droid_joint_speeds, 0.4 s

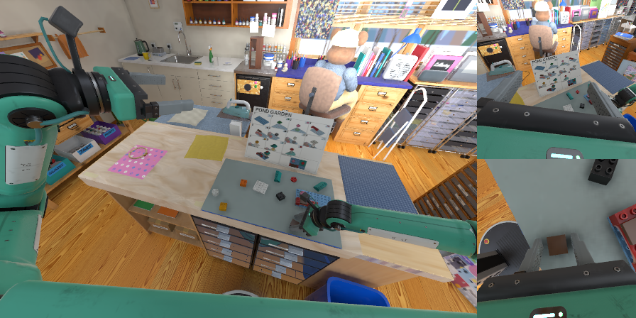R joints 61 64 -101 121 -128 39 10, 448 -216 25, 25 40 -88, 85 -52 0, 48. L joints 57 51 -16 140 -109 72 21, 485 170 552, 72 -65 -26, -69 -70 -17, 110. Torso joints 822. Base. Camera 137 4 696, 71 4 -70, 6 -100 0

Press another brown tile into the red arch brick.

[0.00, 0.00, 0.00, -0.01, 0.01, -0.01, -0.01, 0.93, 0.00, 0.00, 0.00, 0.00, 0.00, 0.00, 0.00, 0.00, 0.000, 0.000, 0.000, 0.000]
